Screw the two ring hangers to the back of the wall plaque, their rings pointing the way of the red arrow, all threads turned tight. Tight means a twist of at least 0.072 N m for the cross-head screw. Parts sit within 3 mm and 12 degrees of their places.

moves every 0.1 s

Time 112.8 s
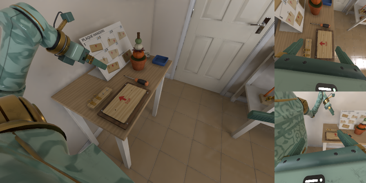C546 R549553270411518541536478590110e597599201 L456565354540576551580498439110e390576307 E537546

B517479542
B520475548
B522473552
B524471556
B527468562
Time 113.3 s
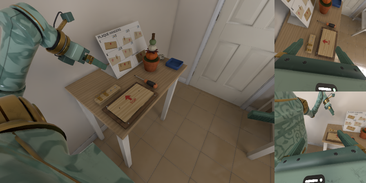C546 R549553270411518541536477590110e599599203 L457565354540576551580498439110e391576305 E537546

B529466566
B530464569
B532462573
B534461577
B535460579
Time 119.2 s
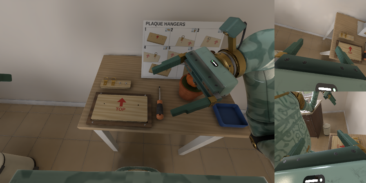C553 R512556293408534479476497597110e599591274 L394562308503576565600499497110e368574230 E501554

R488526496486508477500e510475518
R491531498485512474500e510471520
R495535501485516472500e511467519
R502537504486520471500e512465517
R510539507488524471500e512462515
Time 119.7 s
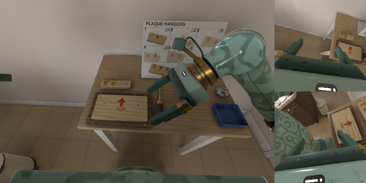C553 R508573293428568484507529595110e605576284 L394562308503576565600499497110e368574230 E501554

R517540510490529472500e513461512
R524538513492532474500e513461508
R531534515494534476500e513461505
R537531517497536478500e512462502
R541527518500537481500e513464498
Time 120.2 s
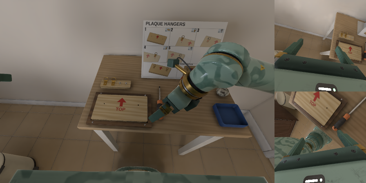C553 R521593301463593505571524567110e612556287 L394562308503576565600499497110e368574230 E501554

R542521517501535485500e512468495
R542516515503534488500e510470494
R540513513504532490500e508473494
R536509511504528492500e509479493
R532506509504524494500e507483493
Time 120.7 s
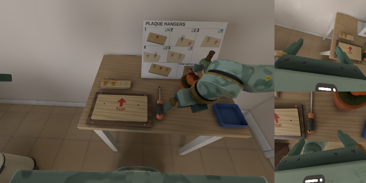C553 R542602309492597524599505514110e618541283 L394562308503576565600499497110e368574230 E501554

R527504507504520496500e504485494
R521503505504515497500e504489495
R514502502503510498500e501494497
R507500501e501497498
R502499500500502499500e500497501
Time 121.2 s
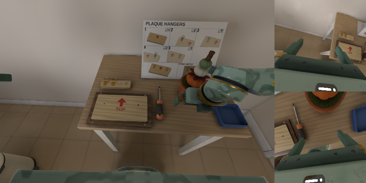C553 R552604311503595530599501489110e620536281 L394562308503576565600499497110e368574230 E501554

hold
R500500500500500500500
hold
hold
L501500500
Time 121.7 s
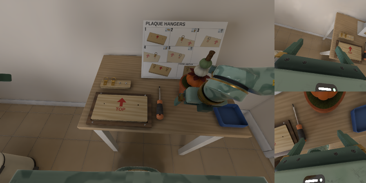C553 R552603311503595530599500488110e620536281 L394562308503576565600499497110e368574230 E501554

L503502502500500498500
L506505504499500496500e502504505
L509507506498500495500e503506509
L512508508498500494500e504507511
L516510509498500492500e505509513
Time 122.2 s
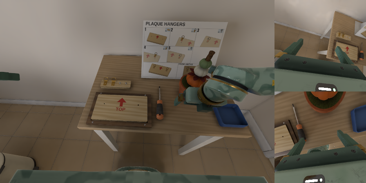C553 R552604311503595530599500488110e620536281 L398565311508577563600491497110e369576234 E501554

L520512511497501491500e506510516
L524513513496501491500e506510519
L528512514496502491500e508509522
L532512514495502490500e509510525
L537512515494502490500e510509528
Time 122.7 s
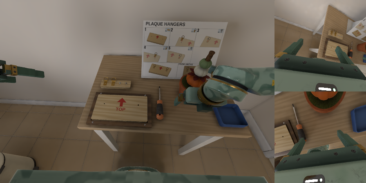C553 R552604311503595530599500488110e620536281 L411572318523579557597474496110e373581245 E501554

L541512514494503491500e511508530
L545511514494504492500e513506532
L546509512494505494500e514503534
L547508510493505495500e514500535
L549508507493505497500e515497536
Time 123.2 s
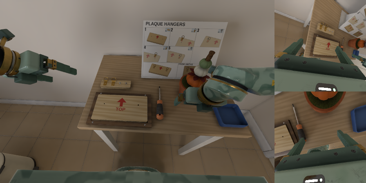C553 R552604311503595530599500488110e620536281 L435578325537582544592462494110e379582262 E501554

L549507505493505499500e515494536
L547507503494505501500e516490535
L543508500495504503500e515487534
L538508498495503505500e514485531
L534509497496503506500e514482530
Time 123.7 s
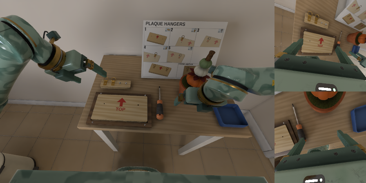C553 R552604311503595530599500488110e620536281 L458582326536588531593465492110e387576281 E501554

L529510497497503508500e514480527
L524511497498501509500e513479525
L518510497499500509500e512478522
L513510497499500510500e512478520
L508510499500499510500e511478517
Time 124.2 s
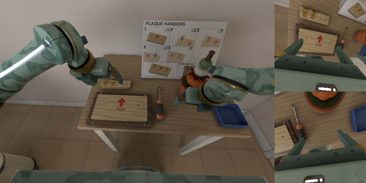C553 R552603311503595530599500488110e620536281 L470588325520594527598482491110e394565294 E501554

L504509500501499509500e508480513
L501507500501499508500e506482510
L499506500501498507500e506484508
L498505501501498506500e505487507
L498504501501499505500e504490505
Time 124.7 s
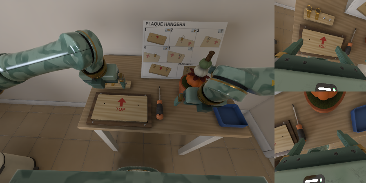C553 R552604311503595530599500488110e620536281 L471593325505595529600497494110e398556300 E501554

L498502500501499503500e502493503
L499500500501500502500
hold
L500500500500500500500
L500500499
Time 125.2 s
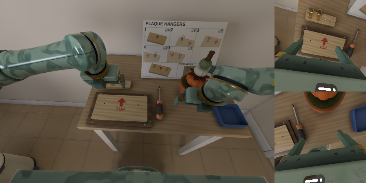C553 R552603311503595530599500488110e620536281 L470593326502595530600500494110e398554300 E501554

hold
L499500501500500500460
L497503506500499500460
L493508513501499500460
L488516523501498500466
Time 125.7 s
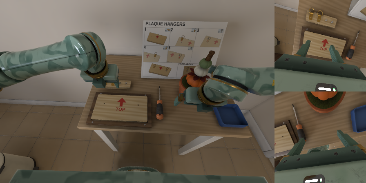C553 R552603311503595530599500488110e620536281 L469595328501595531600500495058e398555300 E501554

L484522533501497500500
L481526540502496500500
L479527542502496500500
L479526540502496500500
L481524537503496500500
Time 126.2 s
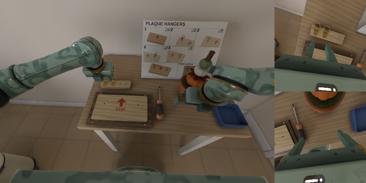C553 R552603311503595530599500488110e620536281 L459609349499595532600500502035e397565296 E501554

L485520532503497500500
L489515524502498500500
L492510516
L496505509
L499501504
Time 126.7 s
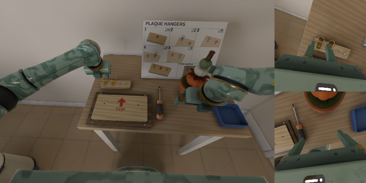C553 R552603311503595530599500488110e620536281 L454617360498594534600500505035e399569295 E501554

hold
L500499500501499500500
hold
hold
L500504501500503500500
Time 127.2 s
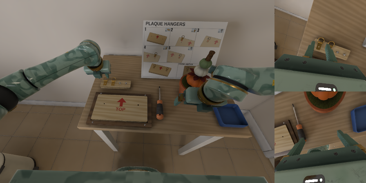C553 R552603311503595530599500488110e620536281 L454616361498594535600500506035e399569295 E501554

L501509504500507500500
L501514506500508500500
L501516507500506500500
L501515506500504500500
L500511504
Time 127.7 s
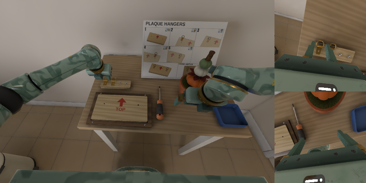C553 R552603311503595530599500488110e620536281 L454624364501594534600500495035e401572295 E501554

L500508502
L500505501
L500502500
hold
L500502499
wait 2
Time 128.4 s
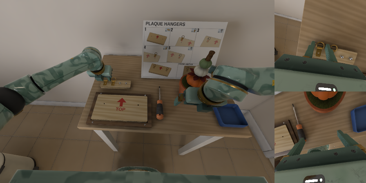C553 R552603311503595530599500488110e620536281 L454626365502594535600500495035e401573295 E501554

L500501499
L500501499500500500490
hold
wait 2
L499500500
L499496500
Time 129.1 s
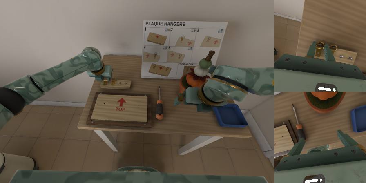C553 R552603311503595530599500488110e620536281 L454626364502594535600500495028e401573295 E501554

L500490499
L501481495
L502475488
L505482474
L507494462500501500500
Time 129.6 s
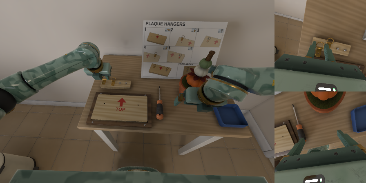C553 R552603311503595530599500488110e620536281 L456617354502593535600500494028e396570293 E501554

L507502459
L507506462
L506509470
L504509478
L503508485499501500500
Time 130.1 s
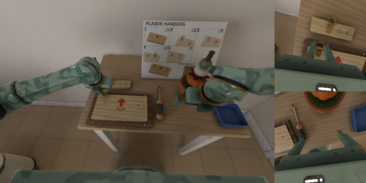C553 R552603311503595530599500488110e620536281 L459620341502594535600500494028e393572289 E501554

L501506490
hold
hold
hold
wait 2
L500500495
